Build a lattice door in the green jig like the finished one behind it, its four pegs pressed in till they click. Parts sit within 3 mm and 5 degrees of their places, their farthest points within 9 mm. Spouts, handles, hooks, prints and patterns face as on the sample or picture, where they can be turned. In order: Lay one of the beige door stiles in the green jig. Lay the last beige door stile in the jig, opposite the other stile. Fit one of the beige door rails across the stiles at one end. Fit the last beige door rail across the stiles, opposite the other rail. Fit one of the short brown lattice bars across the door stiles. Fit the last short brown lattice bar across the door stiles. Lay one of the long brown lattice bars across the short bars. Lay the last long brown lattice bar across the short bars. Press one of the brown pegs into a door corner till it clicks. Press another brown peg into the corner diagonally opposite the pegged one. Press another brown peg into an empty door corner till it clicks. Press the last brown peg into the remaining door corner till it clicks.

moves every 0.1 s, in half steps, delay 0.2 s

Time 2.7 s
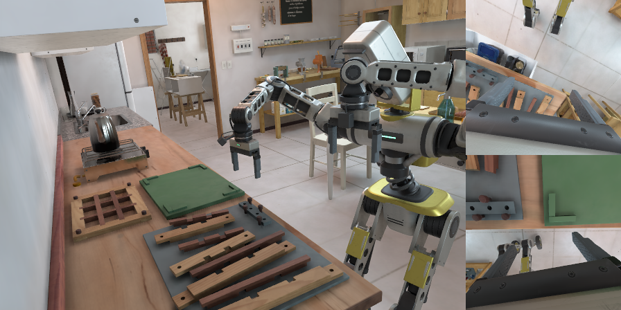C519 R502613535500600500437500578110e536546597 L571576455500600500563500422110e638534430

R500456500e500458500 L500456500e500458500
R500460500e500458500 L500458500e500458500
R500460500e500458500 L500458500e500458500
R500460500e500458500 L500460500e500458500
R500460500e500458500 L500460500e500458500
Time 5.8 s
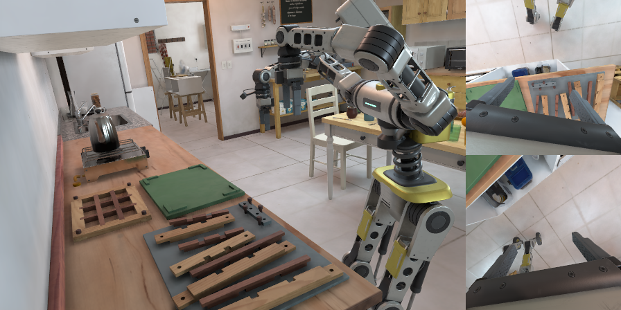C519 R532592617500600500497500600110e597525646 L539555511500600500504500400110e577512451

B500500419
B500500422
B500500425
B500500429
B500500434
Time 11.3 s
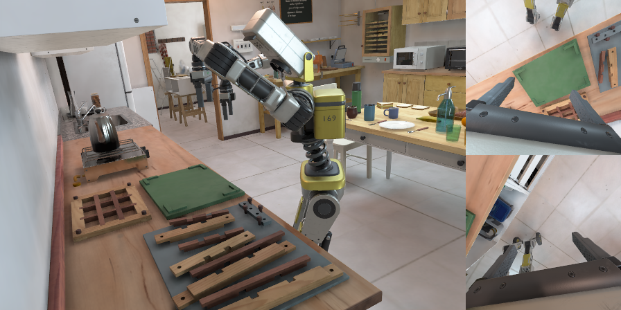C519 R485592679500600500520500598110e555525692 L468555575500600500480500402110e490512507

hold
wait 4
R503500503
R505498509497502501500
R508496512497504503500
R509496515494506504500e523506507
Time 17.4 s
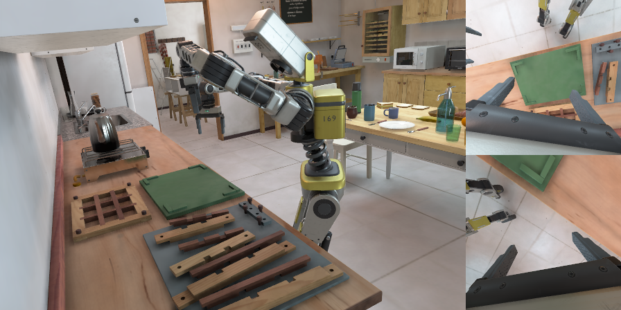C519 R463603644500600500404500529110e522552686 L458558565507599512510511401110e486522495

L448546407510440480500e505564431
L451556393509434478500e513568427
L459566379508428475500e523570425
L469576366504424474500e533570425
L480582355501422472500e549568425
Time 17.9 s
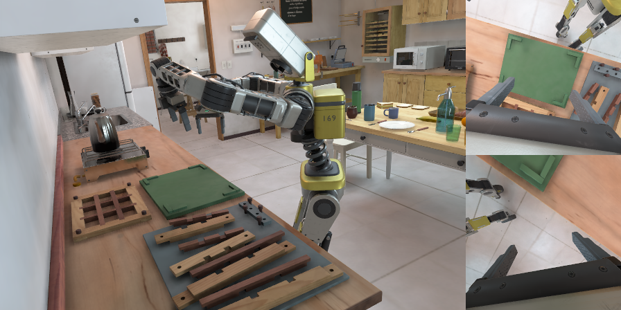C519 R463603644500600500404500529110e522552686 L444571540514595528564513424110e489540475

L497588347497420471500e560564428
L513590339493418469500e569556433
L531588331492416468500e580546438
L548582327489414469500e588534444
L563572327484412470500e592524451
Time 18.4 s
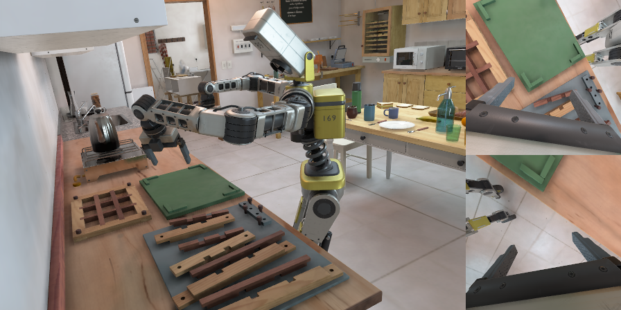C519 R463603644500600500404500529110e522552686 L443594498515591538599488490110e506557456

L575560330482410471500
L585548332480408474500
L593534335479408478500
Re502500501 L601520341477408482500e591490484
L605508351476412484500e584480491
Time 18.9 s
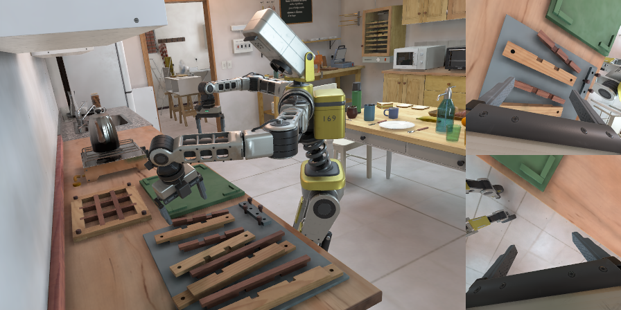C519 R463603644500600500404500529110e522552686 L463611451507594534565470570110e532561446

L607496363478418486500
L605488377478424491500
L603482393477432493500
L596478410480440492500
L585478427483448495500
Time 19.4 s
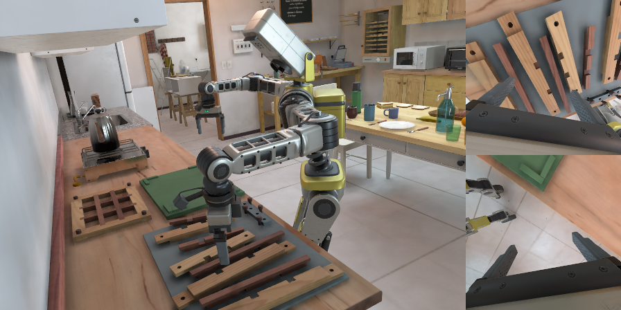C519 R463603644500600500404500529110e522552686 L492611413499599516492484598110e553556445

L571480443484458496500
L559482457488468497500
L540486471492478499500
L522492483496488498500
L507496494498496499500
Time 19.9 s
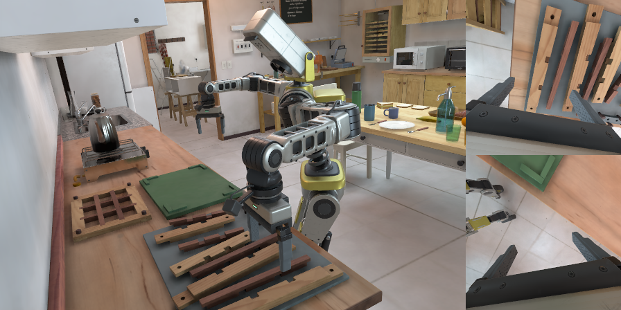C519 R463603644500600500404500529110e522552686 L512606396499600501452498588110e563552448

hold
L500500500
hold
L499502502500500500460
L496504505500504500460
L494508508500508500460
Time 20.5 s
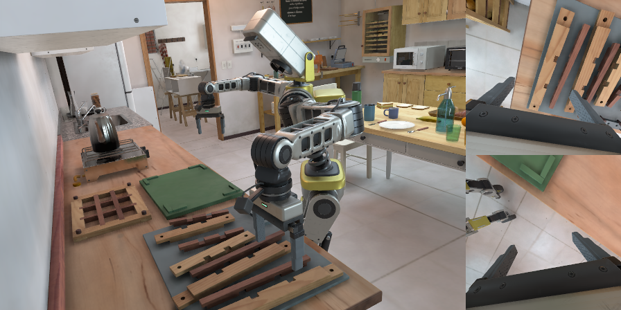C519 R463603644500600500404500529110e522552686 L514605395500600500449500586110e563551448

L491522511501512498480
L491536511501512498500
L492548508500508500500
L498552504
L501554503
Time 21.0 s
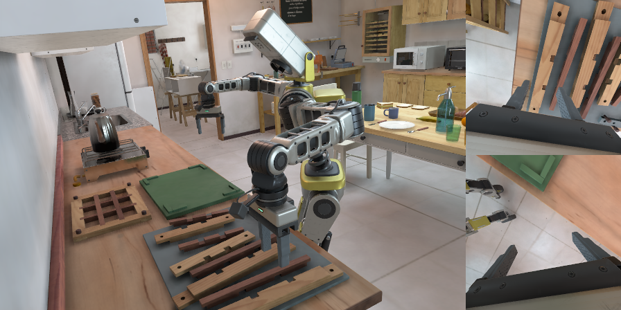C519 R463603644500600500404500529110e522552686 L512611397501600500456500590054e563553448

L500554500
L500554500
L500552500
L500548500
L500540500e494516498
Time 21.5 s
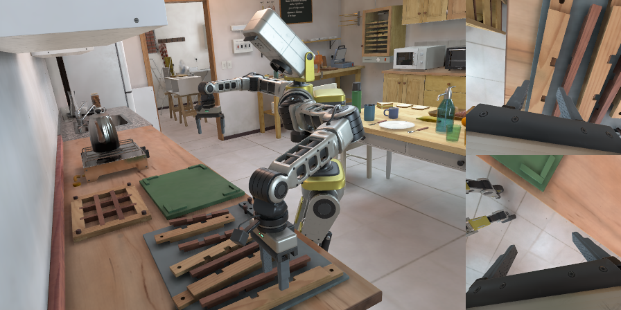C519 R463603644500600500404500529110e522552686 L512626398500600500457500590054e562556447

L500526500
L500514500
hold
hold
L498500499500500500460
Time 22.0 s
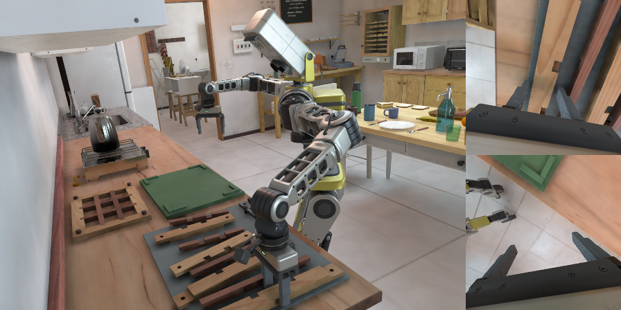C519 R463603644500600500404500529110e522552686 L512634398500600500456500590054e561558447

L500500500500500500460
L500500500500500500460
L500500500500500500490
L500500500500500500490
L500500500500500500490
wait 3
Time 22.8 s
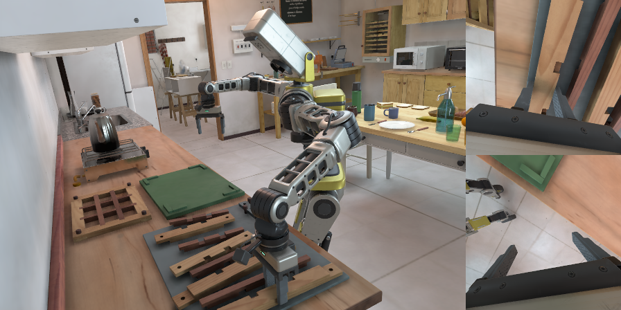C519 R463603644500600500404500529110e522552686 L512634398500600500456500590038e561558446

hold
L500490500
L500478500
L500458500
L498440504500504500500
L490432513500512500500
L478438526500522500500e511486505
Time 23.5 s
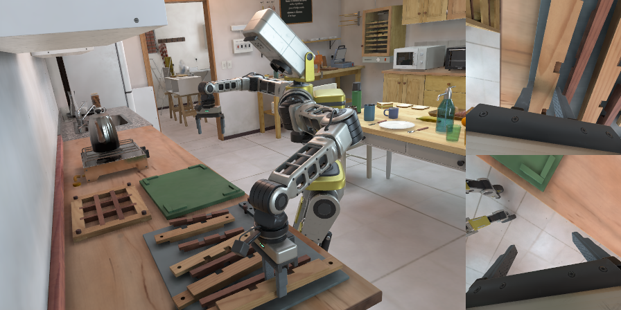C519 R463603644500600500404500529110e522552686 L512627398500600500457500590038e562556447

L465460542500538500500e507494503
L455480557500552500500
L450492568500560500500
L449498572502562501500
L449500572502564501500e484506496
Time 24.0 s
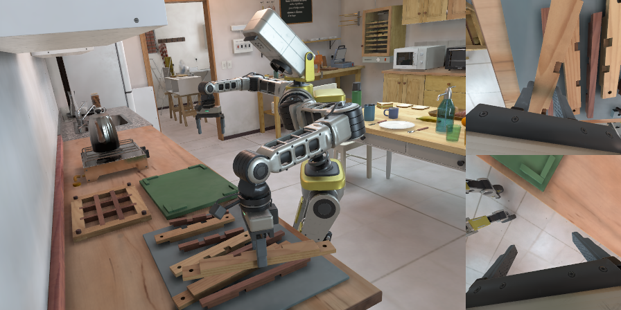C519 R463603644500600500404500529110e522552686 L502616410500600499495501600038e563553448

L450500574500564500500e483510495
L451500575500562500500e483510495
L453498576502562501500
L455500577502564501500
L457500577500564500500
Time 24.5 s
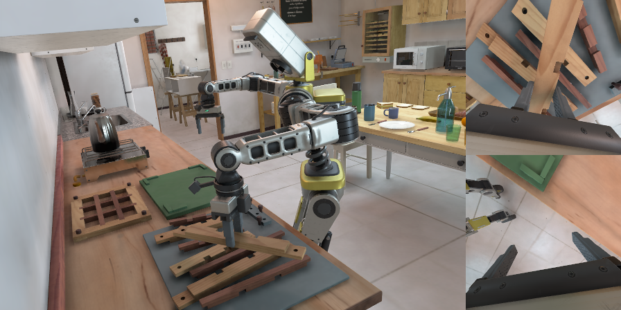C519 R463603644500600500404500529110e522552686 L488616431500600500553500585038e559554446

L459500578500562500500
L462498582500562500500
L464498582500562500500
L464498580502562501500e453516498
L466500581502564501500
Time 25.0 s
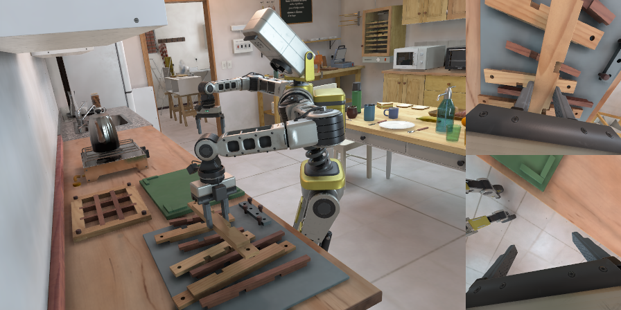C519 R463603644500600500404500529110e522552686 L478616450500600500589500545038e551555445

L470500583500564500500
L472500584500562500500
L474498584500562500500
L475500585500562500500
L477500586502562501500
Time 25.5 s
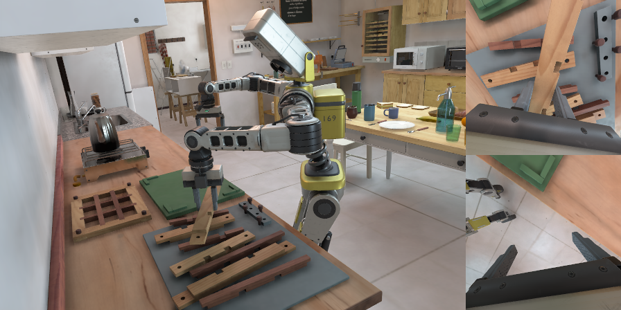C519 R463603644500600500404500529110e522552686 L469616475500600500598500480038e535559446

L479498587503562499500
L481498587500564500500
L484500586500564500500
L485500587500562500500
L489498589500562500500e432510533
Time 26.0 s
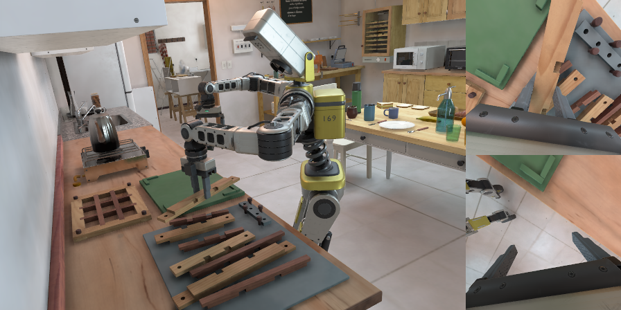C519 R463603644500600500404500529110e522552686 L464616499500600500569500428038e517563451

L491498589502564501500e435506536
L492498588502564501500
L494500588500562500500
L497500590500562500500
L500500589500562500500
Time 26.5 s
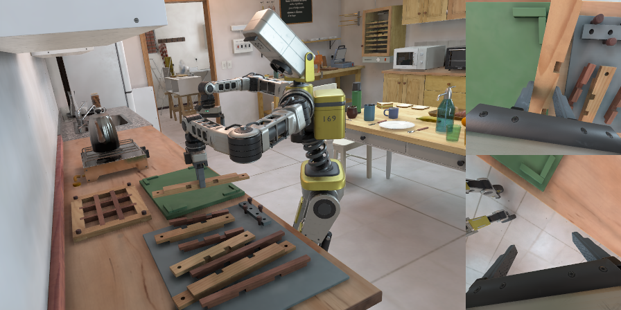C519 R463603644500600500404500529110e522552686 L461616523500600500516500401038e498566462

L501498587502562501500
L503498588502562501500
L504500588500564500500
L506500589500564500500
L509498588500562500500e459494572
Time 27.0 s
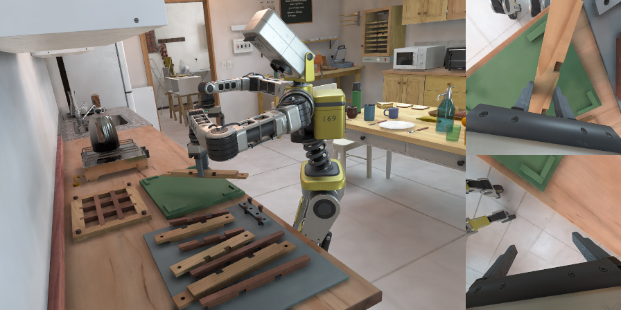C519 R463603644500600500404500529110e522552686 L461616545501600501462501407038e486568475

L510500586502562501500
L511510578502556501500
L510524565500546500500
L508538544500532500500
L505546524502518501500
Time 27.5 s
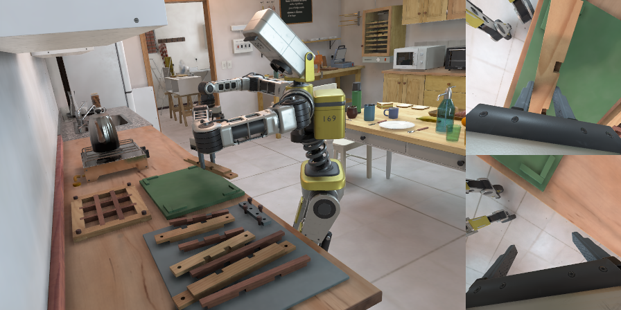C519 R463603644500600500404500529110e522552686 L464619570501600500416501445038e474569498

L502536510
L501520503500502500500
L498508499
hold
hold
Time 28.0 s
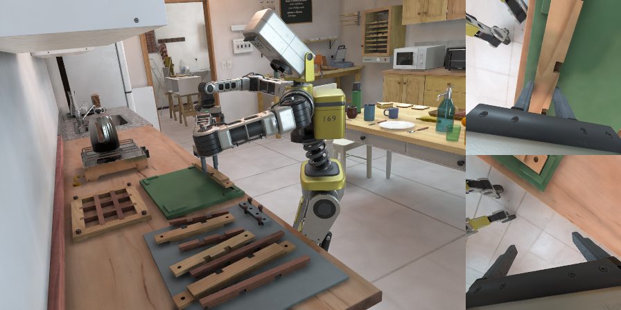C519 R463603644500600500404500529110e522552686 L465627573501600500412501453038e474572501

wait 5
L500500500
L497502497499500502500
L497506497
L499510497
L500510500
L500510500
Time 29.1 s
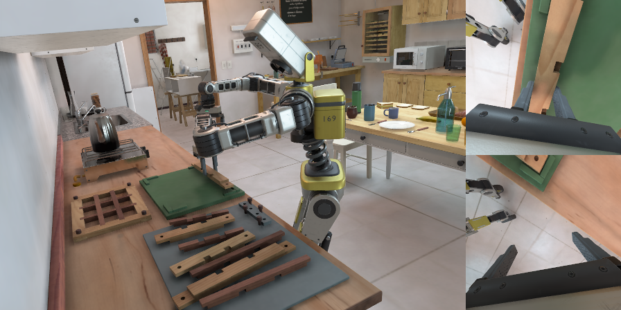C519 R463603644500600500404500529110e522552686 L464628572500600500412500453038e474573501

L500510500
L502510501
L502508501
L502508501
L500506500
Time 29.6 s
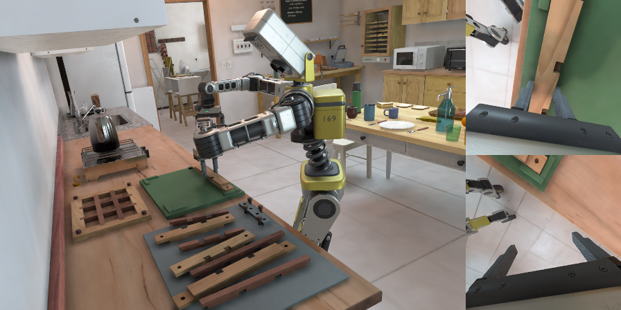C519 R463603644500600500404500529110e522552686 L464631572500600500412500453038e475574501

hold
L500502500
hold
hold
L500500500
L500500500500500500514
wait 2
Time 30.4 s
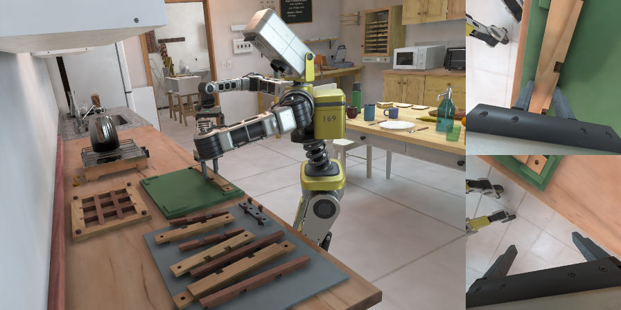C519 R463603644500600500404500529110e522552686 L464632572500600500412500453038e475575501

hold
L500498500
L500490500
L500480500
L501460498500498500500
L500442494500494500500
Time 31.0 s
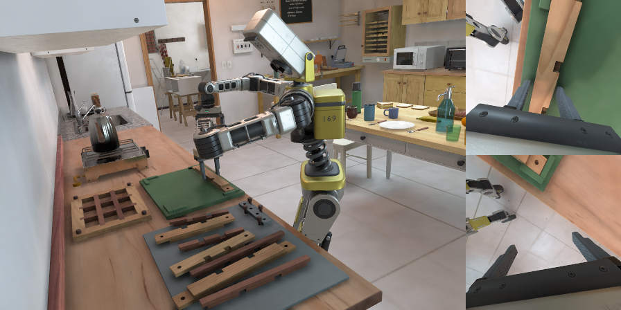C519 R463603644500600500404500529110e522552686 L465629572500600500412500453052e474574501

L498440484500484500500
L495448470500474500500
L492468451500460500500
L490486440500446500500
L492496432500440500500
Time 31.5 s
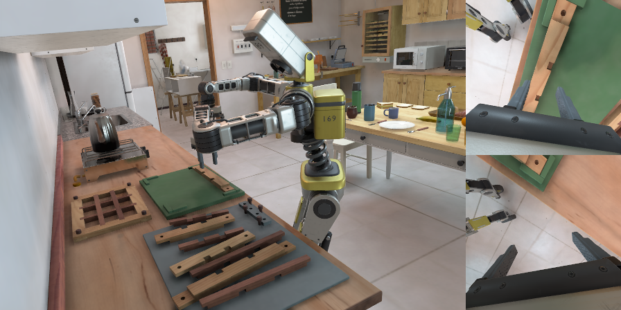C519 R463603644500600500404500529110e522552686 L464616568500600500420500440052e475568497

L492500430500438500500
L494502430500438500500
L494502430501438498500
L495500429501438498500
L497500429498438499500
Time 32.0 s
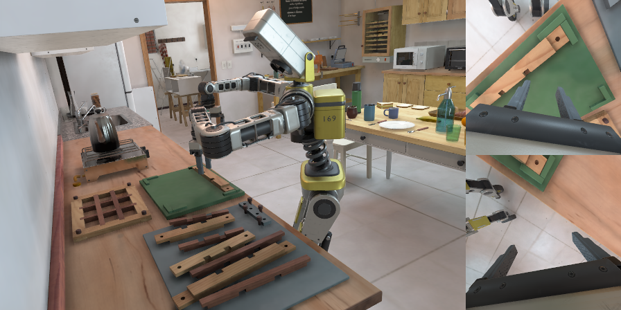C519 R463603644500600500404500529110e522552686 L462616549499600500466500406052e482567481

L499500430498438499500
L501500429500438500500
L501500429500438500500
L501500429500438500500
L503500430500438500500
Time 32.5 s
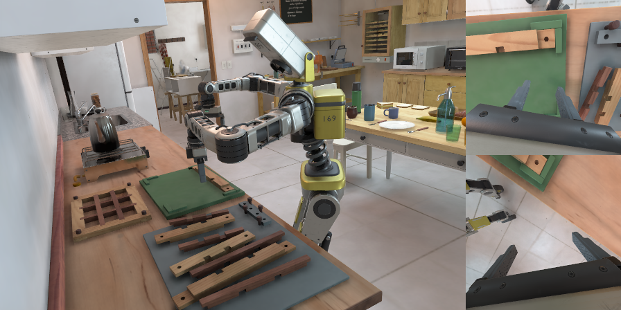C519 R463603644500600500404500529110e522552686 L461616527500600500530500405052e496567464

L503500430500438500500
L505500431500438500500
L508500430500438500500
L508500430500438500500
L509500430500438500500
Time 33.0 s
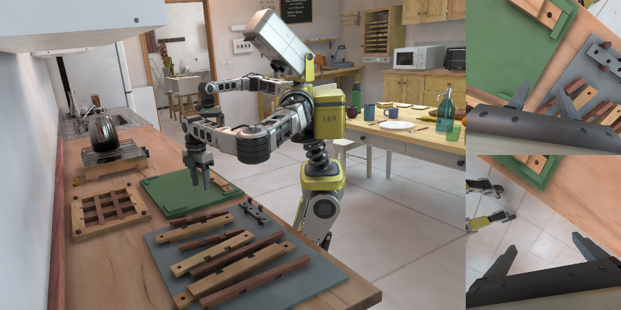C519 R463603644500600500404500529110e522552686 L463616508500600500578501438052e510564454

L509500430500438500500
L512500429500438500500
L514500430500438500500
L513500432500438500500
L515500433501438498500
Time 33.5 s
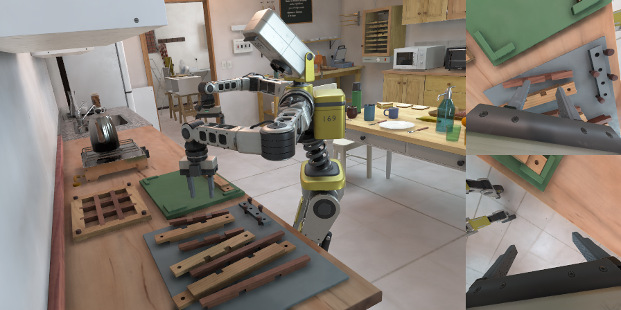C519 R463603644500600500404500529110e522552686 L466616489499600500600501492052e525561448

L518500432501438498500
L518500432498438499500
L519500432498438499500e544494492
L521500433500438500500e543496496
L521500433500438500500e540496497
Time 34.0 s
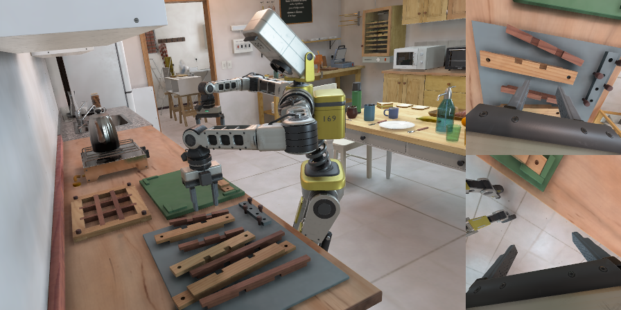C519 R463603644500600500404500529110e522552686 L470616470500600500587500550052e538558445

L523502434500438500500
L523500434500438500500
L526500433500438500500
L526500433500438500500
L527500435498438499500
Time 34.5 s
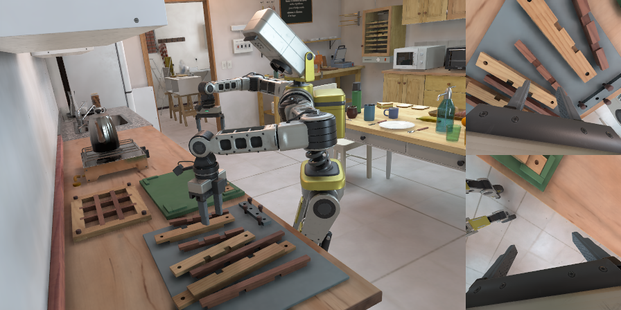C519 R463603644500600500404500529110e522552686 L477616452500600501544499590052e549556445

L529500436498438499500
L531500437500438500500e527502503
L531500437500440500500
L531500437500440500500
L532502440500440500500
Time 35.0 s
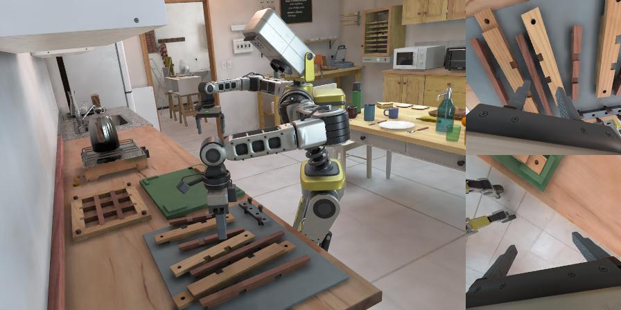C519 R463603644500600500404500529110e522552686 L485616434500600500486499599052e556555446

L528500449500448500500
L521500459500460500500
L513502475498476499500
L507504488498488499500
hold
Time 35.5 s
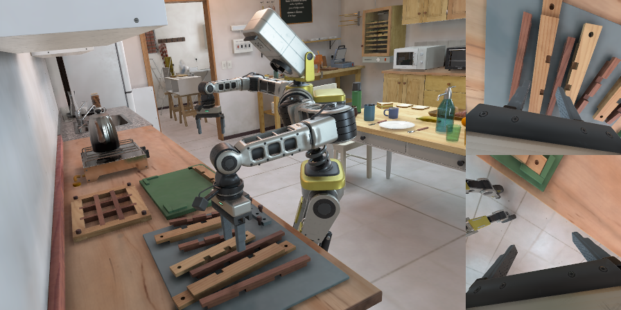C519 R463603644500600500404500529110e522552686 L491616422500600501447499585052e558553446

L501500498
L500500500500500500500
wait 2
L500504500
L501510498
L501524498
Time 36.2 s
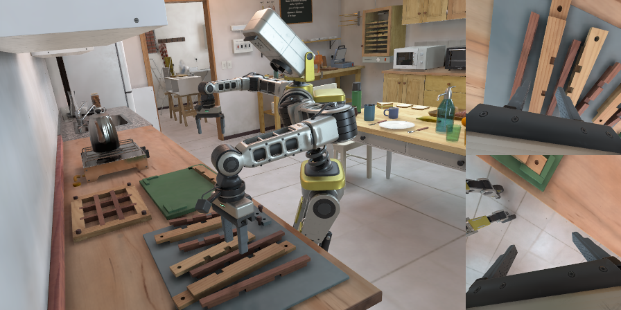C519 R463603644500600500404500529110e522552686 L491616421500600500445500583052e559553446

L500538500
L500546500e494514498
L500552500e488510497
L498550499500500500500e490508498
L500542500
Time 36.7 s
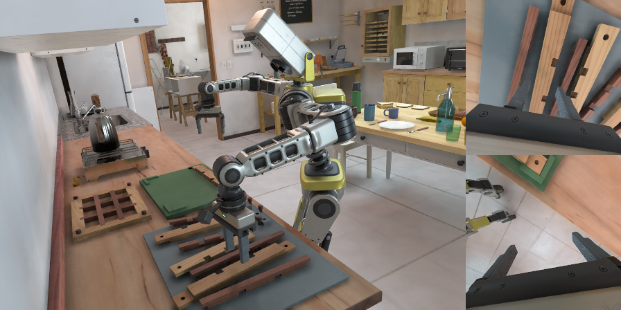C519 R463603644500600500404500529110e522552686 L492625421500600500445500583052e557555446

L499526502
L500516500
hold
hold
L500500500500500500460
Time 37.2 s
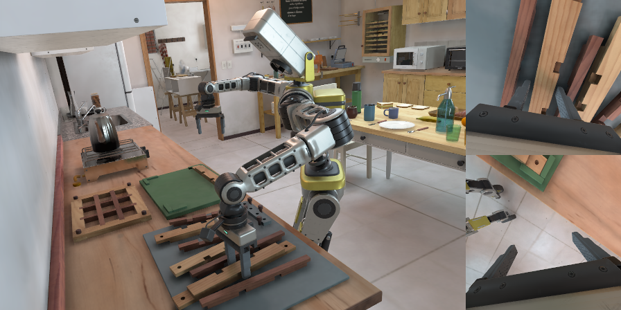C519 R463603644500600500404500529110e522552686 L492634421500600500445500583052e555556446

L500500500500500500460
L500500500500500500460
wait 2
L500500500500500500460
L500500500500500500490
L500500500500500500490
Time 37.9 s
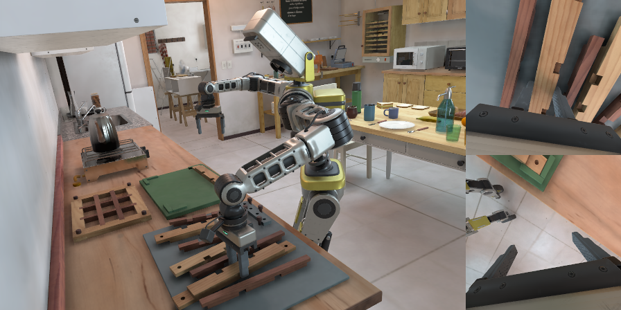C519 R463603644500600500404500529110e522552686 L492634421500600500445500583038e555556446

L500500500500500500490
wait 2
L500490500
L500478500
L499456502
L498438506500502500500
L490432518500508500500
L481438535500514500500
L467460558500522500500
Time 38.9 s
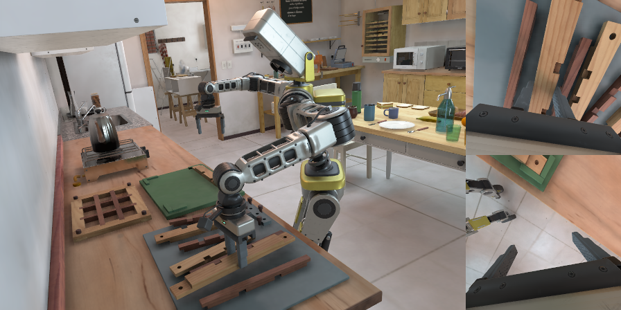C519 R463603644500600500404500529110e522552686 L491625421500600500445500584038e557554446

L455480577500528500500e474508496
L448492589500532500500e466514494
L444498594500534500500
L446500594500536500500
L446500594502536501500
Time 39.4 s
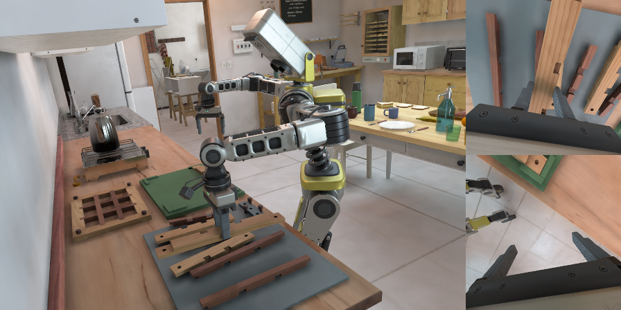C519 R463603644500600500404500529110e522552686 L480616440500600500468500595038e551555445

L446498594502536501500
L446498594500536500500
L444500594500534500500
L444500594500534500500
L446498594500536500500
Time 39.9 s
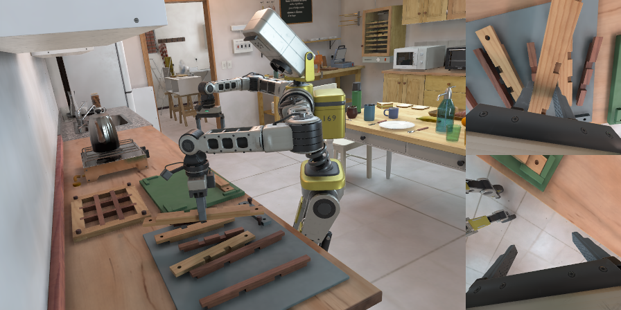C519 R463603644500600500404500529110e522552686 L467616464500600500498500600038e536558445

L446498594502536501500
L444498594502534501500
L446498594500534500500
L446498594500536500500e416512550
L446498594499536502500e420506556
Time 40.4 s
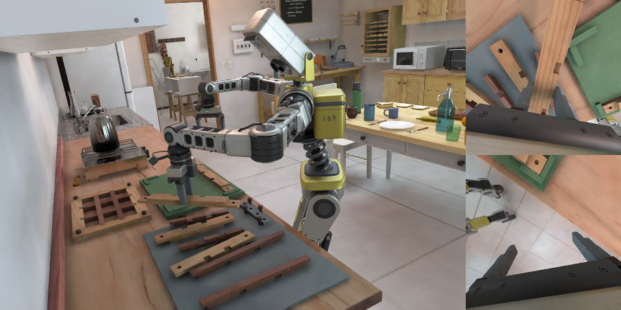C519 R463603644500600500404500529110e522552686 L451616490500600500531500595038e513564452

L444498594501534503500e422502563
L446500594502534501500e429506568
L446498594500536500500
L446498594499536502500
L446500592499534502500
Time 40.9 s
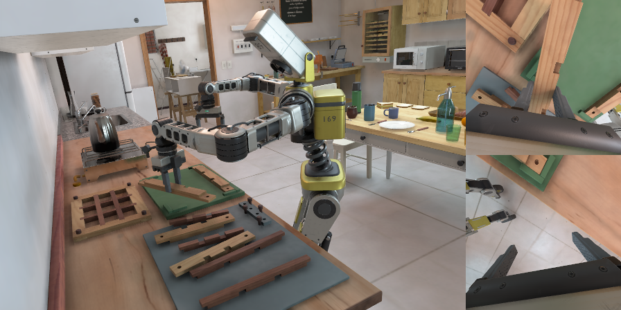C519 R463603644500600500404500529110e522552686 L436615516501600500561499579038e491566469

L447502591502534501500
L450510583502532501500
L458522569499526502500
L472538547499518502500
L484546524499510502500
